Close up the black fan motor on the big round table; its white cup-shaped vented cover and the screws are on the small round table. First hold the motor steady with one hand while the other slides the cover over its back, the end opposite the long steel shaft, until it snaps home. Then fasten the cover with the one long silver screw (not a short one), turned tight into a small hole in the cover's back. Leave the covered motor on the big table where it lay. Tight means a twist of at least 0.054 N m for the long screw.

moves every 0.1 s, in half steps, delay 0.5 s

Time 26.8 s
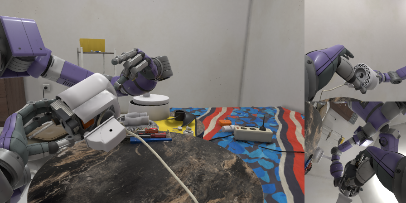C513 R458540358565489576425471559075t523504624i522594626m505594626r488593622e375553314 L480518383436545438481569570072t515513623i516394624m506457576r490461571e454541471

R504496498500504494500 L521532583522454478500t500491494i500511486e434504580
R509496493497510490500 L519536583522450476500t500488487i501512486e425518568
R511496491497514486500 L519538583520448480500t500489485i501511490e418532555
R513496491497518484500 L519538581517444487500t501490488i502510496
R517496489497520484500 L518536579511440493500t501489494i501509499
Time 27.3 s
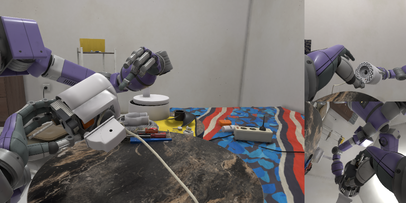C513 R458540358565489576425471559075t522504624i522594626m505594626r488593622e375553314 L486519393448553433476566571051t515500624i515411623m506456574r490460566e452539476

R517496489495520484500t497561481i499464497 L516536573506440500500t501490498i501511500
R517496487495520482500 L518536571504438502500t502489499i501505500
R515494487497518482500 L517534567502440504500i500505500
R517496489495520482500 L515534567500438506500t501495500
R517496491495520484500 L515532563498440506500t499501499i500504498
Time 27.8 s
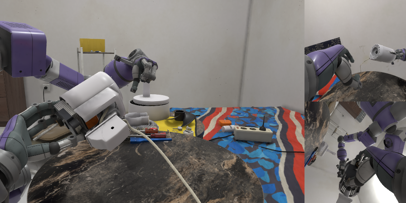C513 R461539356572484568430480569075t522504624i522594626m505594626r488593622e373554313 L493529415493571430451559564026t516483608i517428608m506456574r490460566e431545493

R517496489497520482500 L515532561495440510500t500493496i502513494m500500498r500499498e449532484
R517496489497518482500 L517530559493442513500t500499500i500501500m500500501r500499500e468540471
R517496489495520482500 L519530557493442517500t501495499i501503499m500500499r500500499e485544463
R517496489495520484500 L519530557491442519500t500502502i499493503m500500501r500501501
R519496488495520484500 L519530557489440519500
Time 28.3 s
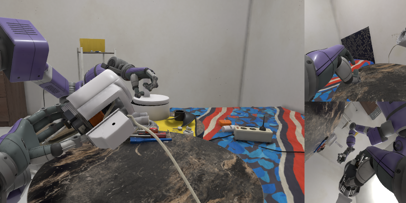C513 R466539352580476554443494582075t523504624i522595626m505594626r488593622e371556313 L499539435530573439421556527008t518470607i518437608m506456574r490460566e408553498

R519496490495520482500 L519530557489440519500r500500501
R517496489495520482500 L518528555492442521500
R517496489495518484500 L518528555492444523500
R519496488497518482500 L520528555494444527500
R519496490497520482500 L522528554494444529500
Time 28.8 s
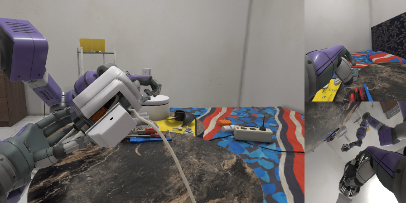C513 R471538348585466541459505591075t523504624i522595626m505594626r488593622e369559315 L504547451549575456413544477004t518467606i519440607m506457574r490460565e400563490

R519496488495520484500 L522528554494446529500
R519496488495520484500 L522528554494448531500
R519496490495520482500 L522528554495446533500
R519496488495520482500 L522530554494446531500
R519494488495520484500 L520550551496452526500
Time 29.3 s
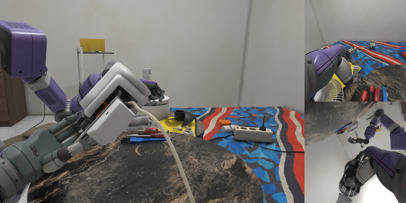C513 R477537344585454527478515596075t522504624i522595626m505594626r488593622e369562318 L510556468551583477432523431007t518469606i518437608m506457574r490460566e410569481

R519496490495518484500t498561481 L518572543496462522500e531486487
R521496488495520482500 L510586525497476514500e507504487
R521496488495520482500 L505584508e485518489
R517494491495518486500 L500572502500498502500
R515494493497514488500 L498556500500500500500
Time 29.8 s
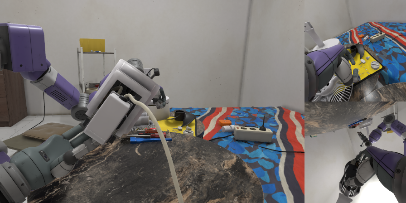C513 R481537341581443515497521598076t522504624i522595626m505594626r488593622e370565323 L515563482535593492467505406007t518469606i518437608m506457574r490460566e429563478

R509496493499508492500 L498530498
hold
R500496500
R500496502498500500500
hold
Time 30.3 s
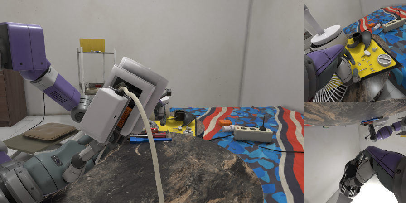C513 R487536337573432503519526595075t523504624i521595625m504594626r488593622e373566330 L517586488525597496486500401007t518469606i518437608m506457574r490460566e430564475

hold
R500496500
hold
R500494498
hold
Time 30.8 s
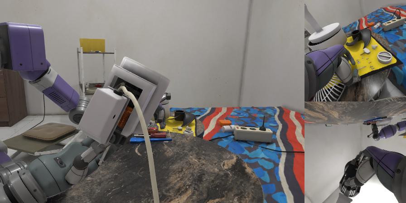C513 R487536336572431502522526594075t523504624i521595625m504594626r488593622e375566331 L517588488526597496486500401007t518469606i518437608m506457574r490460566e429565474

hold
R500496500t499560481i499463497
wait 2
L502512506500508500500
L507524511500516500500
L505526510500514500500
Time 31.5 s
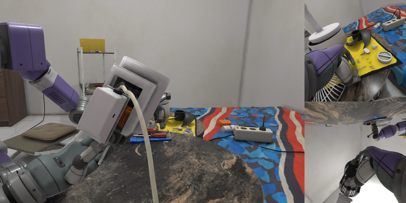C513 R487536336572431502522526594075t523504624i521595625m504594626r488593622e374566331 L517588488526597496485500401007t518469606i518437608m506457574r490460566e429565474

L502520506500508500500
L500514502500504500500
L500510500
L500510500
L500510500
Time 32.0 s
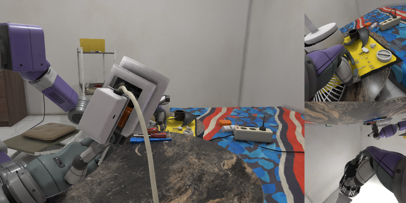C513 R487536336572431502522526594075t523504624i521595625m504594626r488593622e374566331 L518592489525597494478500402007t518469606i518437608m506457574r490460566e427566475

hold
hold
hold
hold
Lt500497500i500503500
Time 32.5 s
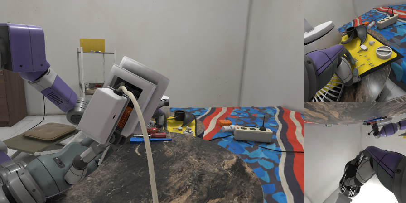C513 R487536336572431502522526594075t523504624i521595625m504594626r488593622e374566331 L518595490525597494476500403007t518469606i518437608m506457574r490460566e426566475

Lt500495500i500505500
L500500500i500505500
Li501505500
Li501505500
Lt500499500i501505500
Lt500498500i500505499
Lt500497500
Lt500496500
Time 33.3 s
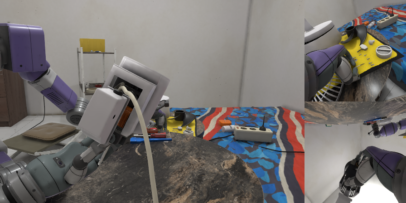C513 R487536336572431502522526594075t523504624i521595625m504594626r488593622e374566331 L518596490525597494476500403000t518464606i518442608m506457574r490460566e426567475

Lt500499499r500500499
Lt501497497i501504498m500500497r500500497
hold
Lt501496498i501505498m500500497r500500497
Lt500498499i500503499m500500497r500500497
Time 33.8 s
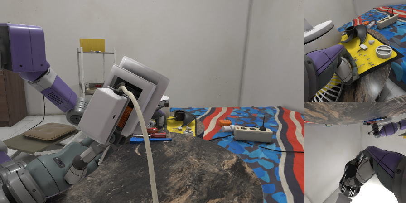C513 R487536336572431502522526594075t523504624i521595625m504594626r488593622e374566331 L518596490525597494476500403000t517463607i519447608m506457574r490460566e426567475

L500494502t500497499m500500497
L500488502t500498499i500501499m500500497r500499497
L500484500m500499498
L500480500m500499499r500499499
L498476500i500502499
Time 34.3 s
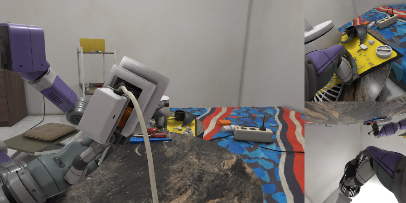C513 R487536336572431502522526594075t523504624i521595625m504594626r488593622e374566331 L518596490525597494476500403000t518461606i520450607m506457571r490460563e426567475

L498474500t500497499
L500466500
L500462500i501503499m500500499r500500499
L500476500t500498499i500502499
L500492500
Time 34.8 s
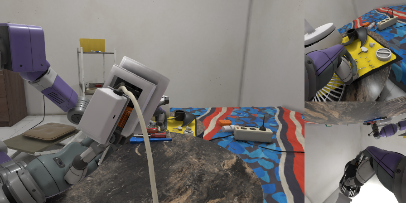C513 R487536336572431502522526594075t523504624i521595625m504594626r488593622e374566331 L518592490525597494476500403000t518461606i519450607m506456567r490459559e426566475

Lm500500501r500500501
hold
hold
Lt501500500i500498500m500500502r500500502
Lt500505500i499492500m500501505r500501504
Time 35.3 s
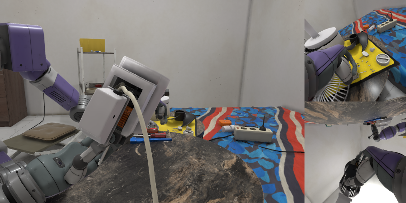C513 R487536336572431502522526594075t523504624i521595625m504594626r488593622e374566331 L518585490525597494476500403000t517461606i519450607m506456566r490459559e428564476

Lt500508502i499489500r500501505
Lt500507500m500500505r500501505
Lm500500502
Lm500500502
L498512500500504500500
L498524500500510500500
L500528500500510500500
L500528500500510498500
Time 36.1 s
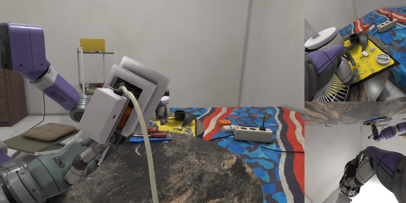C513 R487536336572431502522526594075t523504624i521595625m504594626r488593622e374566331 L518585490525597494476500403005t517468607i518439608m507457572r490460565e428564476

L498528500500508498500
L498524500500506500500
L498518500
L500514500
L500512500
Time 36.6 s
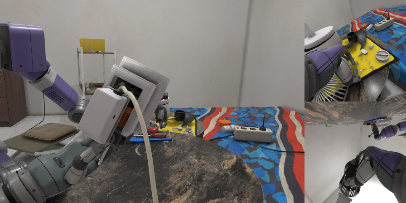C513 R487536336572431502522526594075t523504624i521595625m504594626r488593622e374566331 L518589490524597493471500404006t518469606i518438608m507457574r490460566e426565477

L500510500
hold
hold
hold
L500502500
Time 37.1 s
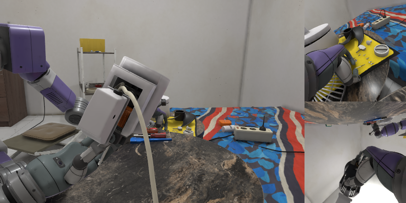C513 R487536336572431502522526594075t523504624i521595625m504594626r488593622e374566331 L517595489524597492466500406006t518469606i518438608m507457574r490460566e424567477

L500504500
Le498498506
Lt500500501
hold
Li499499500
hold
